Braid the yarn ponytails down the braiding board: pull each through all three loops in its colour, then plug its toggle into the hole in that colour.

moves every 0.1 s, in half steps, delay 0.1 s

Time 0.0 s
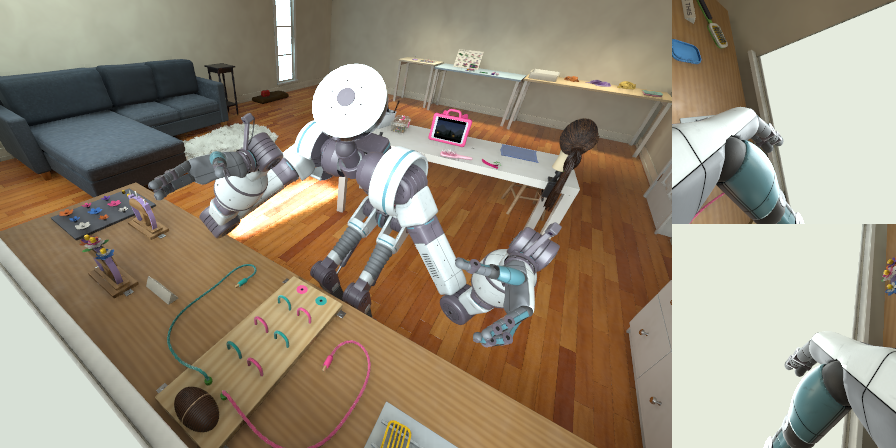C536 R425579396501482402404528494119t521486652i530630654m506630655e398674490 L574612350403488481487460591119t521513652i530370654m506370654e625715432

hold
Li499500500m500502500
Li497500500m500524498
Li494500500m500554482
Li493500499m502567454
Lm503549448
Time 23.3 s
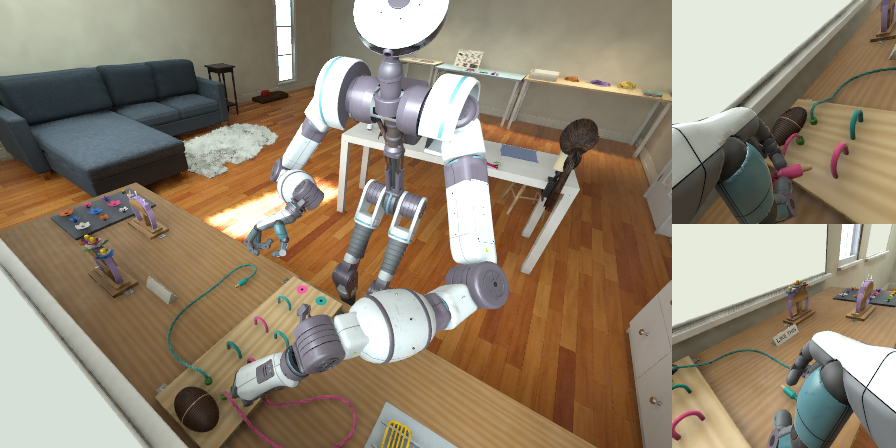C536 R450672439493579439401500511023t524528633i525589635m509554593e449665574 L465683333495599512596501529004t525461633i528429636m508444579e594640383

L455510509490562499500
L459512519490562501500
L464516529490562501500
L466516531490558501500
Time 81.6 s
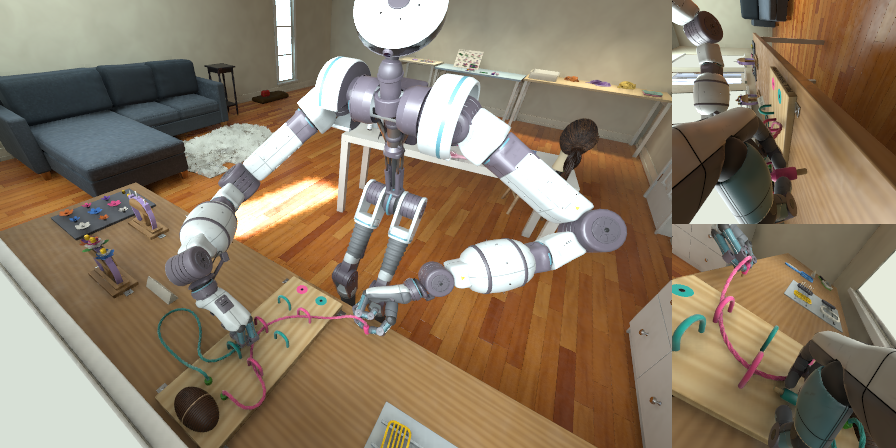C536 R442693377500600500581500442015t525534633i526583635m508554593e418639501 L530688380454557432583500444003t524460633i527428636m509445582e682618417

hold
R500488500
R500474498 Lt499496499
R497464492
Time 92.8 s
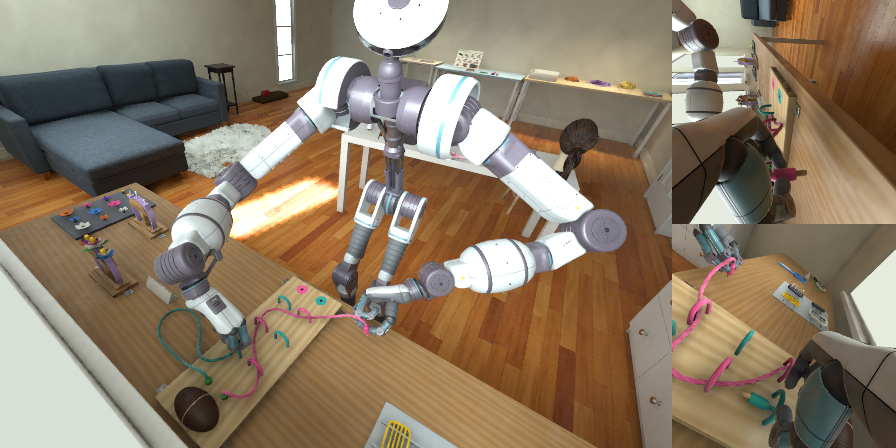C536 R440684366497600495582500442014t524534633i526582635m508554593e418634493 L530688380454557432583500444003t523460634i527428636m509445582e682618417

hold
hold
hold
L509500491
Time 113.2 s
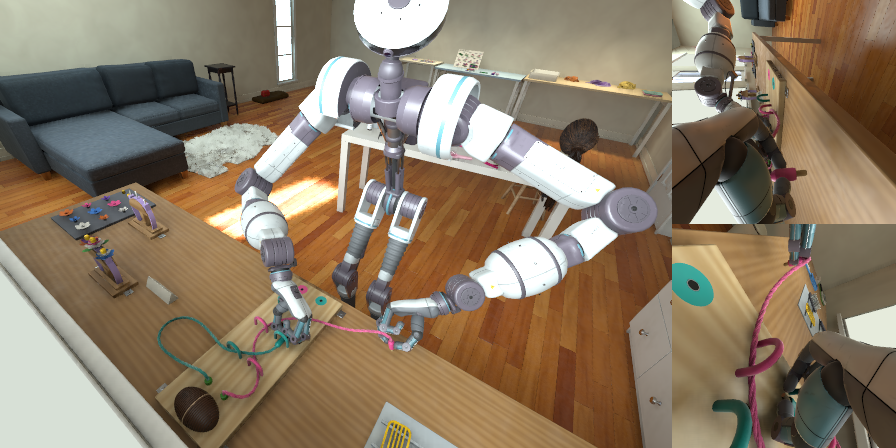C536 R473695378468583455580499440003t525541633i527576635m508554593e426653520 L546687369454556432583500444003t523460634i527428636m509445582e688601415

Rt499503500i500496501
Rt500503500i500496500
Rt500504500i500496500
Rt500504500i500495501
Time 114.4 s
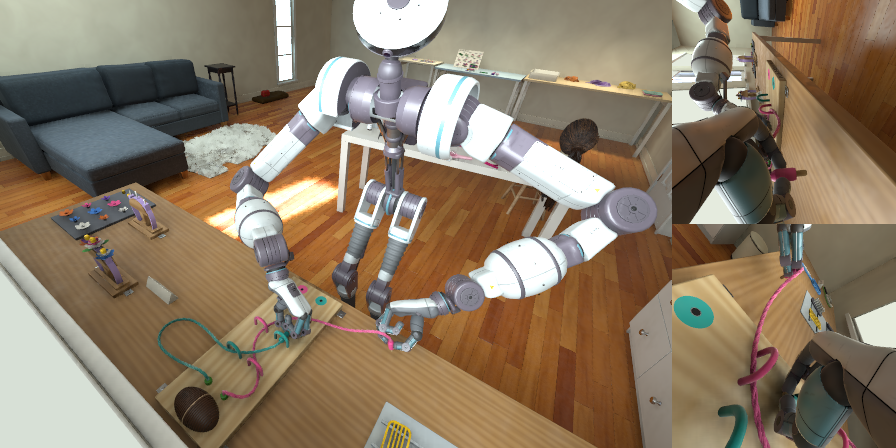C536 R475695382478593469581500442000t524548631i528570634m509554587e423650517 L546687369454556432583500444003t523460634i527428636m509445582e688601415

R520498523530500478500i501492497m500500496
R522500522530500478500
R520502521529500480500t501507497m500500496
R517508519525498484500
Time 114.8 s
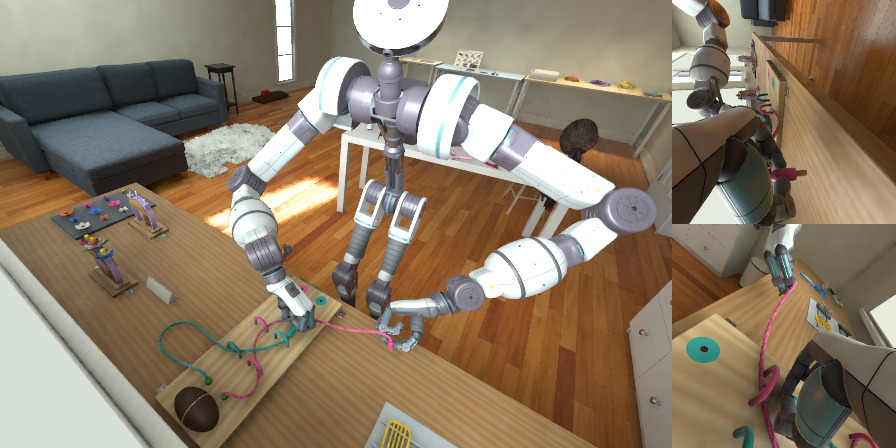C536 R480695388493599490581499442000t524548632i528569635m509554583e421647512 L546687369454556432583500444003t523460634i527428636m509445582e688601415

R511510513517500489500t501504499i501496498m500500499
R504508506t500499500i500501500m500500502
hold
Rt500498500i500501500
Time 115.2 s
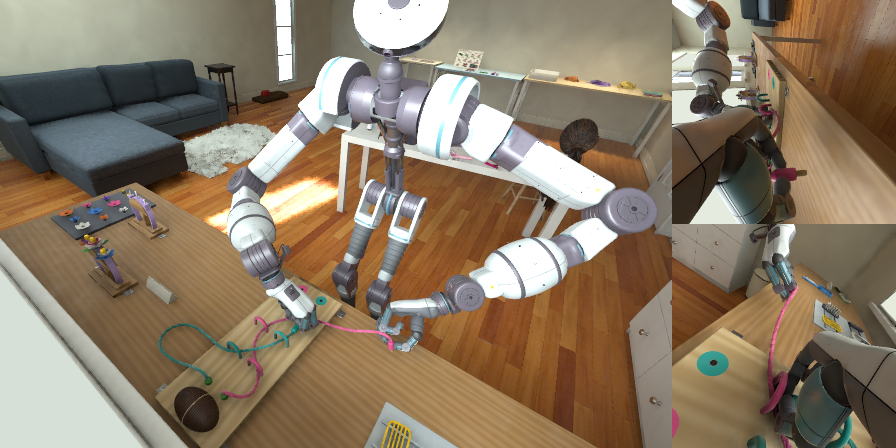C536 R483697391500600500581500442000t524547632i528570635m509554582e422647509 L546687369454556432583500444003t523460634i527428636m509445582e688601415

R498494498i500501500 Lt502496498
R498480496t500498500i500502500
R491474487t500495500i499506500m500500501
R482482475t500491501i499509500m500500505
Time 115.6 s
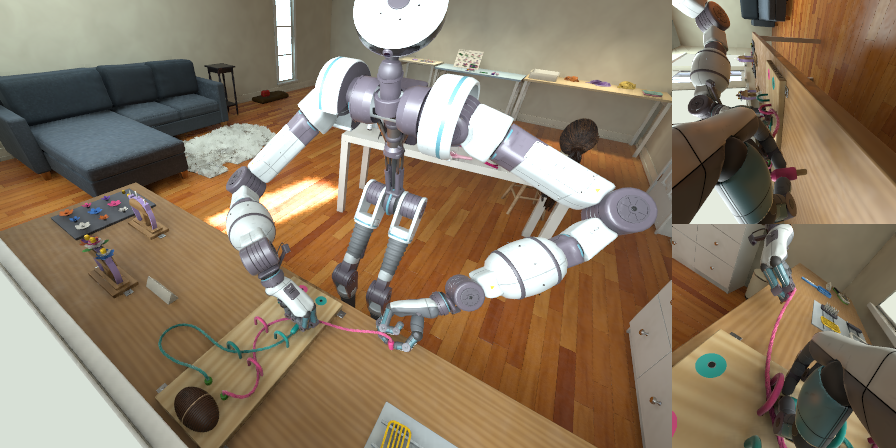C536 R482694390500600499581500442000t524545632i528571635m509554583e422646509 L546687369454556432583500444003t524460633i527428636m509445582e688601415

R476492468t500489501i498510500m500500507
R475498464t500492501m500500507
R482500471m500500505
Rm500500503
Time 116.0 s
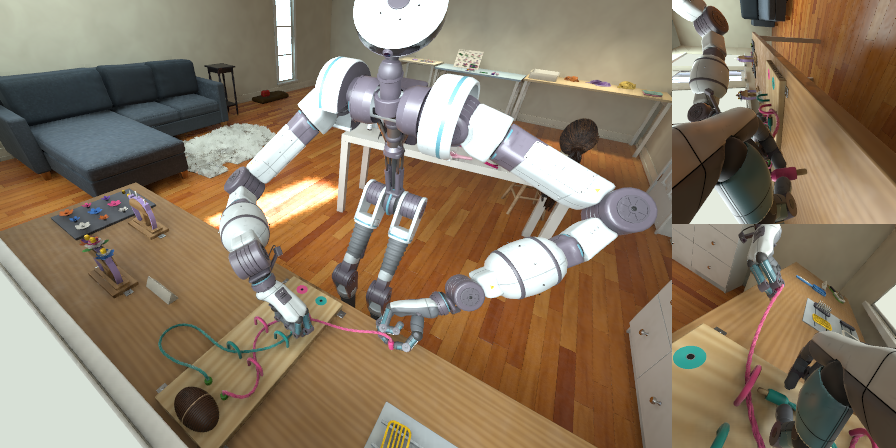C536 R477692383500600500581500442013t524535633i526582635m509554590e422644504 L546687369454556432583500444003t524460633i527428636m509445582e688601415

R498500500m500500502
hold
R500500500
hold
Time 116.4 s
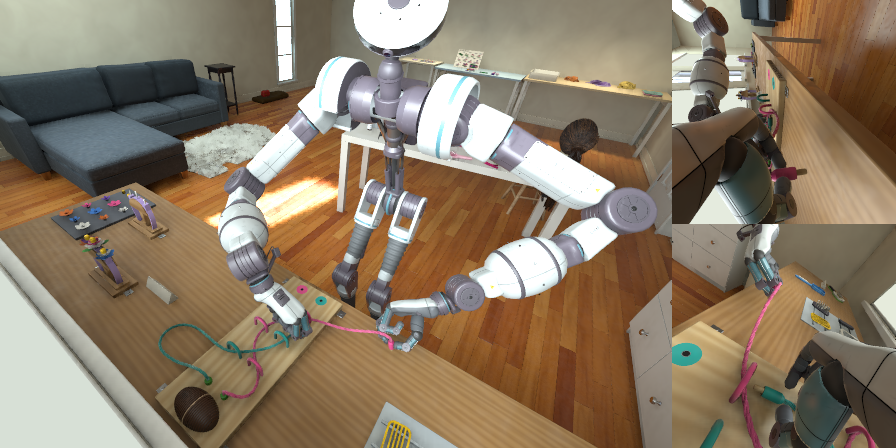C536 R477692383500600500581500442014t524534633i526582635m509554592e422644503 L546687369454556432583500444003t524460633i527428636m509445582e688601415

R502504500500496500500
R506508502500490500500
R508512503500488500500
R506516504500490500500
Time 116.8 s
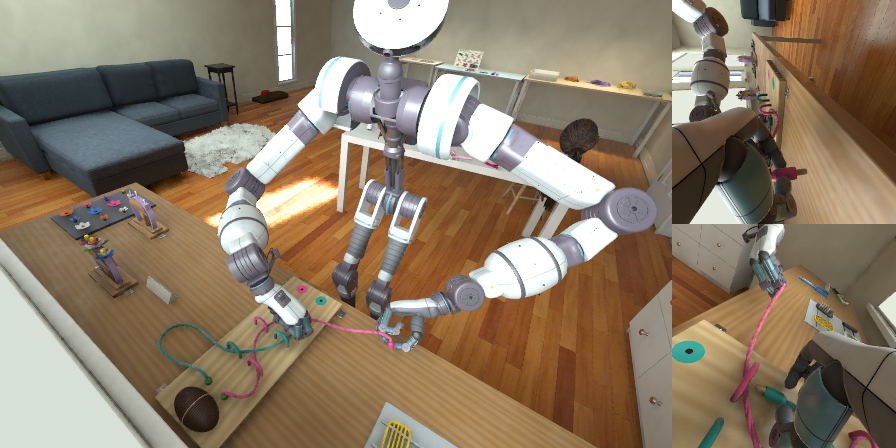C536 R478693383500600500584500446014t524534633i526582635m509554593e422644502 L546687369454556432583500444003t524460633i527428636m509445582e688601415

R504518502500494500500t500503500i500497500 Lt500496499i501505498
R502518500t500505500i501496500
R500514500i501496500
Ri501496500
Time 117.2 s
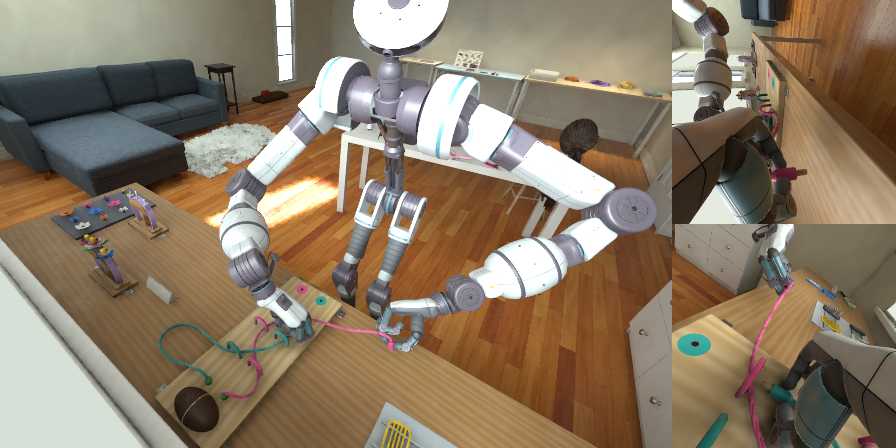C536 R478697383500600500586500449009t524537633i526579635m509554593e424645501 L546687369454556432583500444003t524460634i527429636m509445582e688601415

Ri500496501
Rt500501500i500496501
Rt500502500i500496501
Rt500503500i500496501
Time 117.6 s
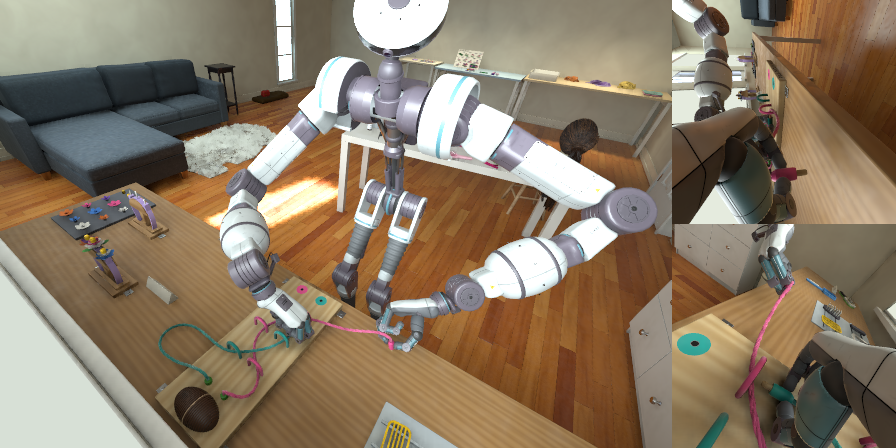C536 R478697383500600499586500449005t524539633i527575635m509554593e424645501 L546687369454556432583500444003t524461634i527429636m509445582e688601415

Rt500500499i500499500
Rt501504498i501497498m500500498
R496498502500498500500t501507496i501494496m500499496
R494486504t501508497i501493497
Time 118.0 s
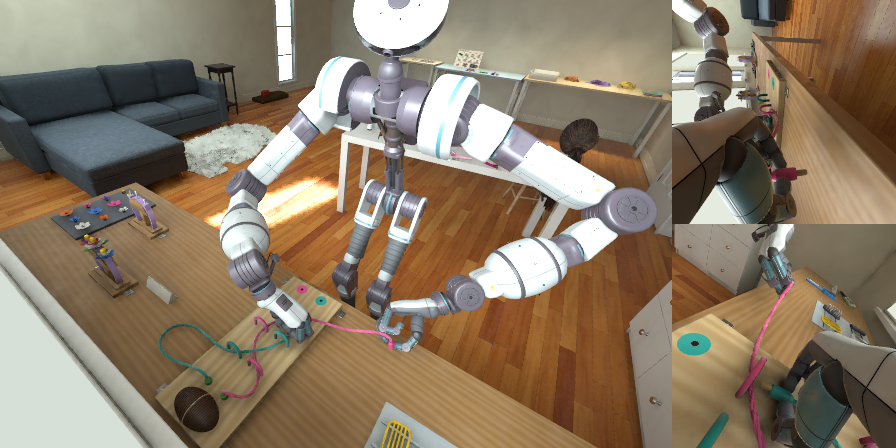C536 R478697383500600500586500449003t524540633i527573634m509554592e424645501 L546687369454556432583500444003t524461634i527429636m509445582e688601415

R491474509t501509497i501492497m500500496
R483474515500498500500m500500496
R474482522m500500496
R464494527500498500500m500500496
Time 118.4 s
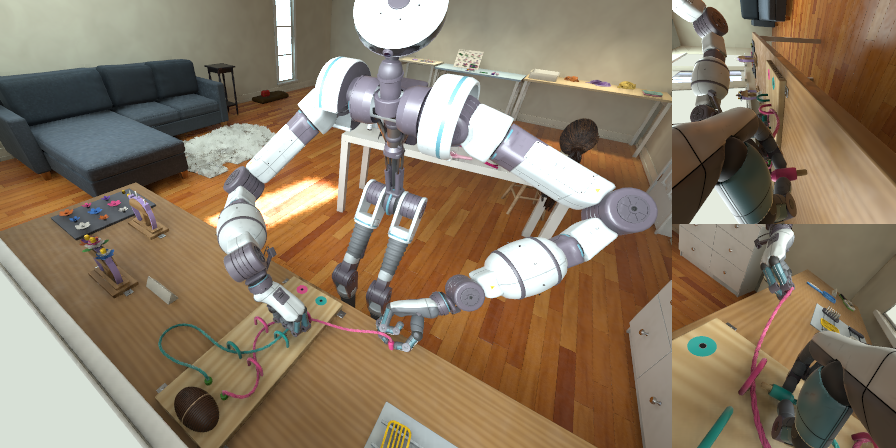C536 R476693386500600499587500450001t524541633i527573634m509554586e421644503 L546687369454556432583500444003t524461634i527429636m509445582e688601415

R460500529502496500500m500500496
R458500531
R462500529500500500500m500500497
R466504529500506500500e481490536
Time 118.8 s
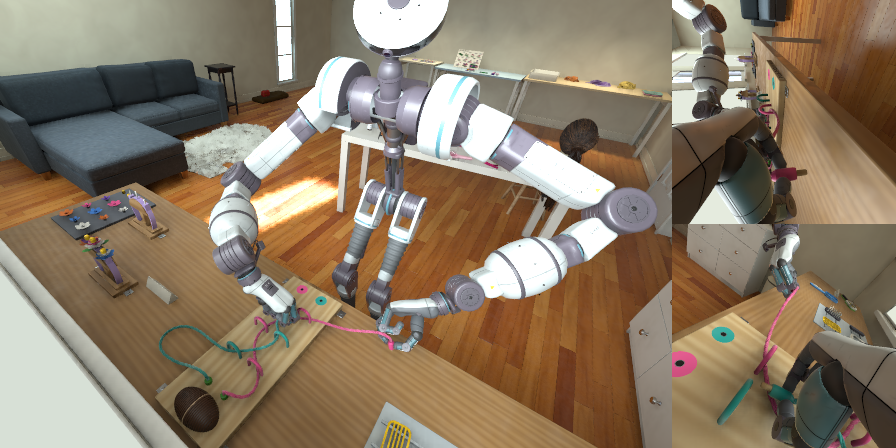C536 R467692392500600500588500452001t524541633i527573635m509554582e417642509 L546687369454556432583500444003t524461634i527429636m509445582e688601415

R474506522500510500500m500501498
R481508517500516500500
R493508511500516500500
Rm500502499
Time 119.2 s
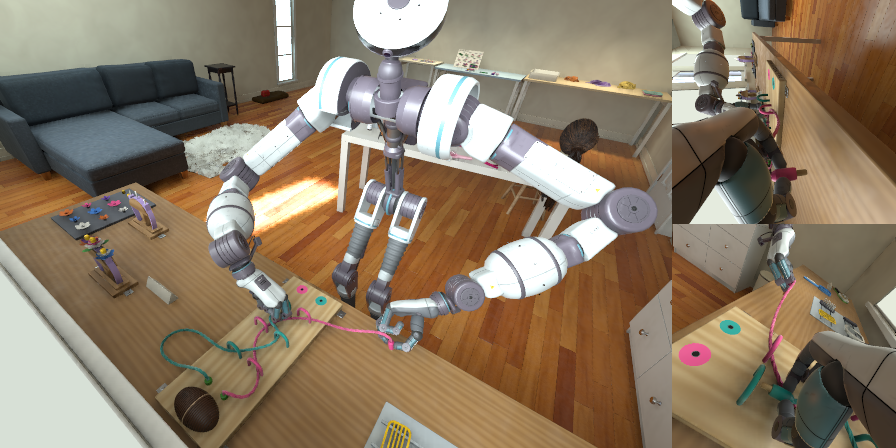C536 R462694397500600499583500444002t524541633i527573635m509554580e414641517 L546687369454556432583500444003t524461634i527429636m509445582e688601415

hold
hold
hold
R503508508
R507516517502500498500t501507497i501494497
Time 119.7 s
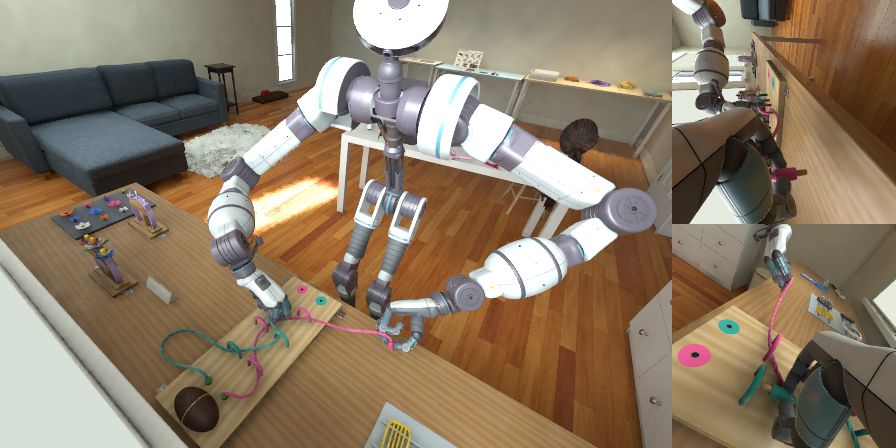C536 R462694397500600499582500443003t524541633i527573635m509556579e414641518 L546687369454556432583500444003t524461634i527429636m509445582e688601415

R512516525t501506498i501494498
R516508525
R518504525
R516504523
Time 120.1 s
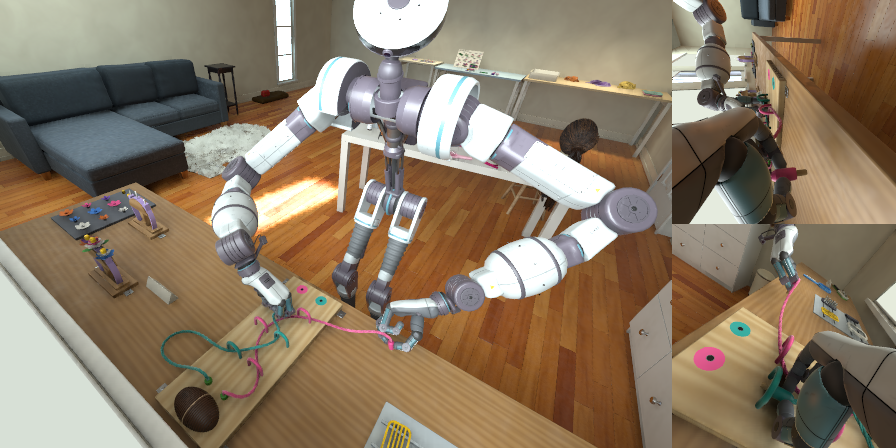C536 R465696402501600500582499443003t524541633i527573635m509556579e415642522 L546687369454556432583500444003t524461634i527429636m509445582e688601415

R509504515t500503498i500498498m500499503
Rt500497500i499505500m500498509
Rt500493500i499509500m500500509
Rt500493500i498510501m500499510
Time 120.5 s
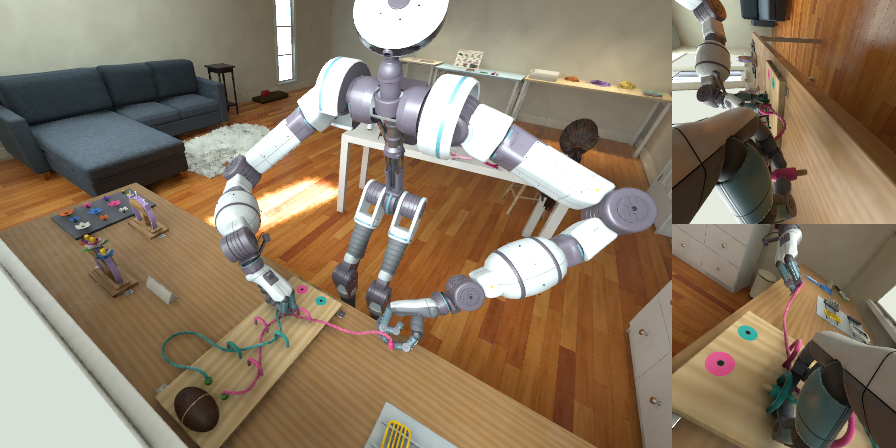C536 R466697404501600500582499442005t524540633i527575634m509554584e414643525 L546687369454556432583500444003t524461634i527429636m509445582e688601415

R502490498i499509501m500500507
R502476498i499506501
R500456498498500502500i500502500
R498446500i500499500
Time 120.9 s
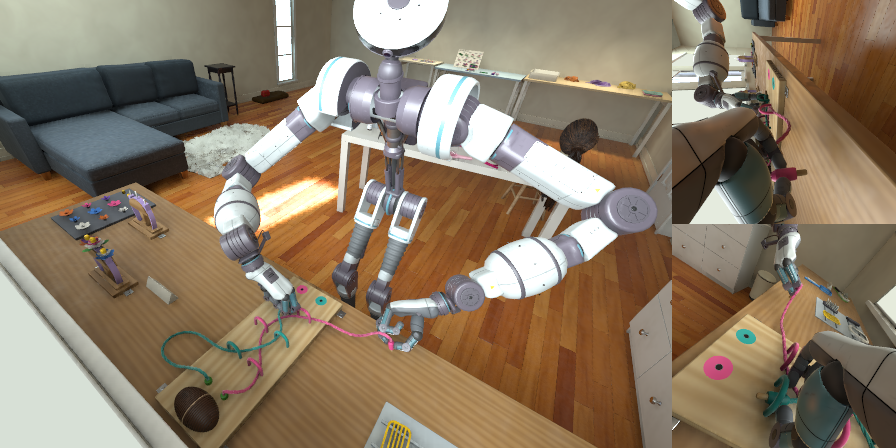C536 R467693404501600500582499443016t524534633i525585635m509554593e414642525 L546687369454556432583500444003t524461634i527429636m509445582e688601415

R500450502494500504500i500498500
R502466504490500507500i500498500
R502484504
R502494502498500502500
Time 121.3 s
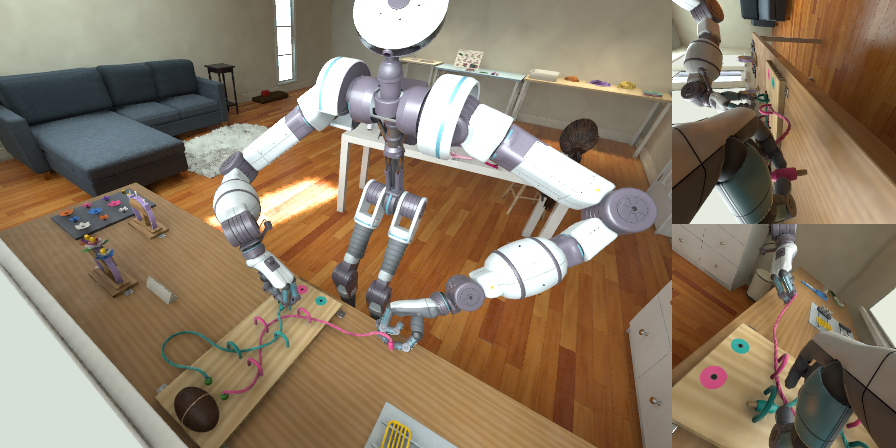C536 R467684405497600495582500443015t524533633i526583635m509555593e412639526 L546687369454556432583500444003t524461634i527429636m509445582e688601415

hold
hold
R501500510490500507500t500501500i500498500
R504500522481500513500i500499500
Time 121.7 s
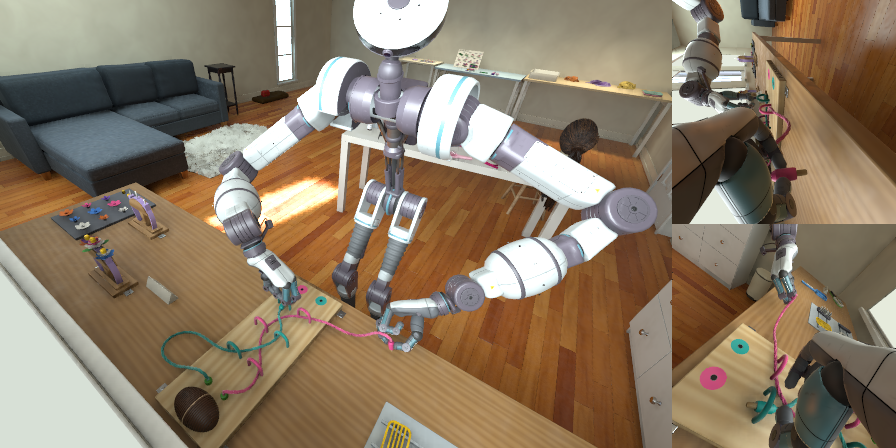C536 R467684405496600494582500442015t524533633i526583635m509555593e411639526 L546687369454556432583500444003t524461634i527429636m509445582e688601415

R508502531473500518500t501504499i501496499m500500498
R511502533469498520500t500502500i500498500m499500500
R510510527469494520500i500497499m500500499
R507518519469490518500t501505499i501495498m500500497
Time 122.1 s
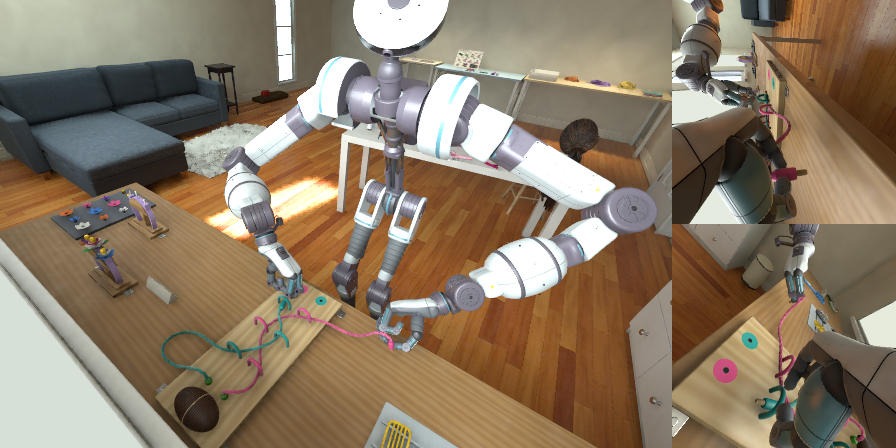C536 R468684410482595474582500443011t524536633i526580635m508554592e411639538 L546687369454556432583500444003t524461634i527429636m509445582e688601415

R507526514471488518500t500500501i500501500m500500501
R507530510473488518500
R504536504481492511500
R500542500488496505500t500501500i500499501
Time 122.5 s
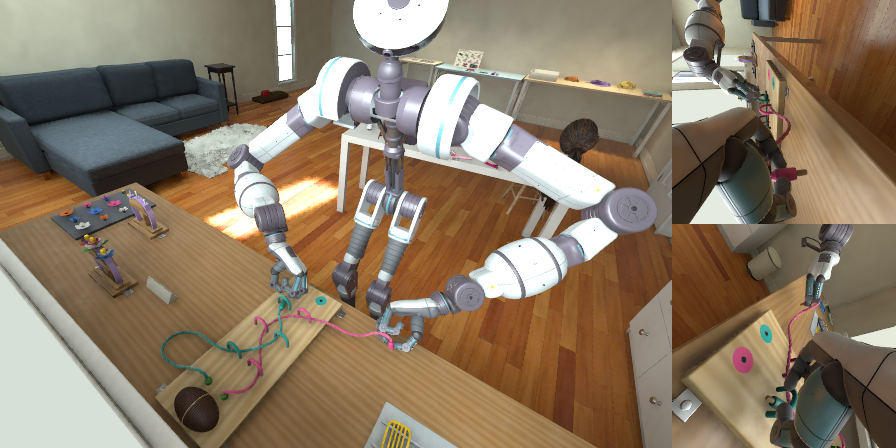C536 R469689412474585454587500450010t524537633i526580635m508554593e413641549 L546687369454556432583500444003t524461634i527429636m509445582e688601415

R496538496494498502500t500504500i500496501
R496532496t500505500
R498516498i501495500
Rt500503500i501495500
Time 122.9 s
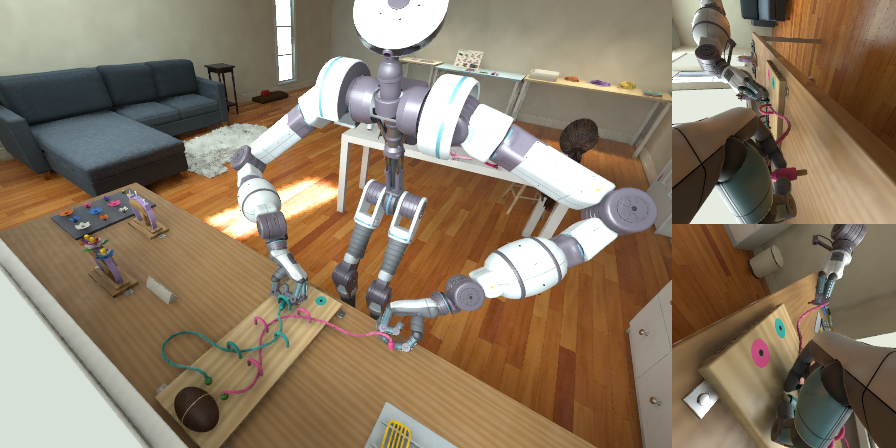C536 R468695411473582450587499452005t524540634i526577635m508554592e415643552 L546687369454556432583500444003t524461634i527429636m509445582e688601415

hold
Rt500503499i501495500
Rt500503500
Rt500503500i500496501
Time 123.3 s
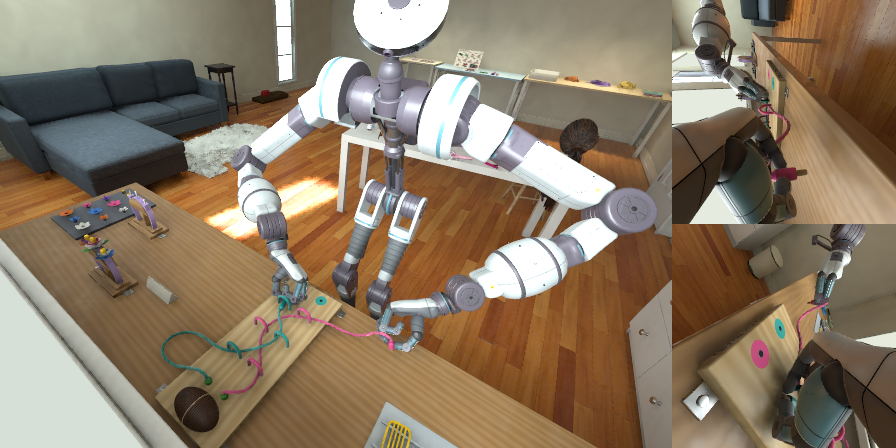C536 R469695411473583450587499451001t524543633i527574635m508554593e415643552 L546687369454556432583500444003t524461634i527429636m509445582e688601415

Rt500500499i500499500
Rt501504497i501495498m500500497
Rt501508496i502491496m500499496
R496508500502502500500t501509496i502490496
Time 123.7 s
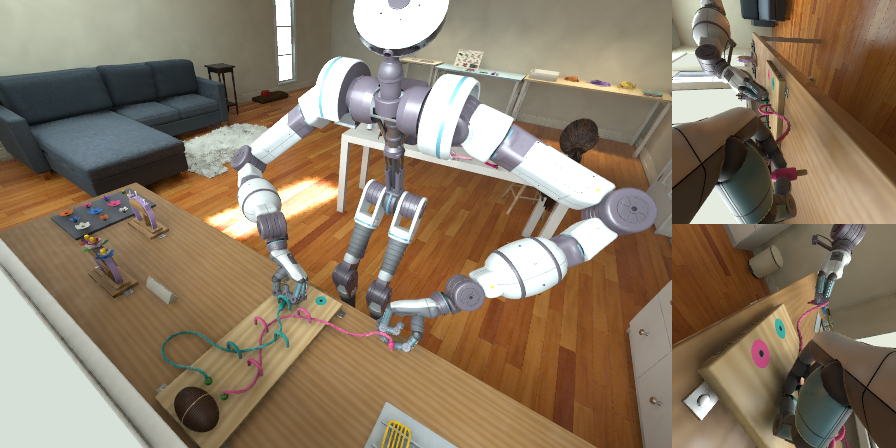C536 R469696411473583450587499451000t525546632i527571634m508554591e415643552 L546687369454556432583500444003t524461634i527429636m509445582e688601415

R502502504510506495500i501492497m500500496
R509498509517510491500m500500496
R517494517525512486500t501508497i501492497m500500496
R524490522529512484500t501507497i501493497m500500496
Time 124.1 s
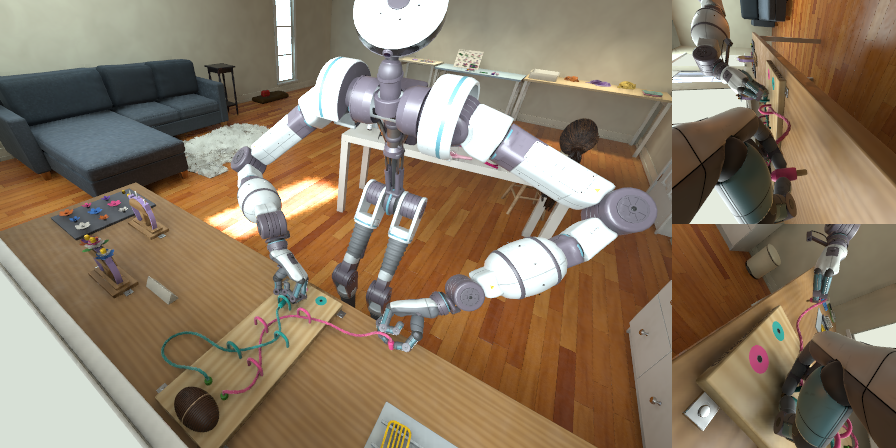C536 R470696413475588459585499447000t524547632i527569634m508554586e415644550 L546687369454556432583500444003t524461634i527429636m509445582e688601415

R528490530531508480500t501505498m500500496
R533496536530504478500t501503499i501495498m500500496
R533498540532502478500t501502499i501496498m500500496
R533500540532500478500t501504499i501495497m500501497
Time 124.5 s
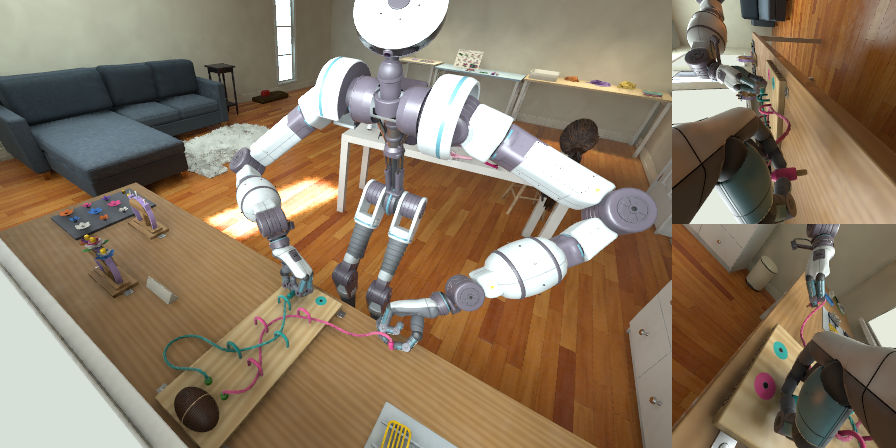C536 R477695420487597481582499442000t524548632i527569635m509554581e415643547 L546687369454556432583500444003t524461634i527429636m509445582e688601415

R528506532529500482500t501505498i501494496
R520510523521500484500t501504498i501495497
R509510511513500491500t500501499i500498499
R502506504t500499500i500501500m500499501
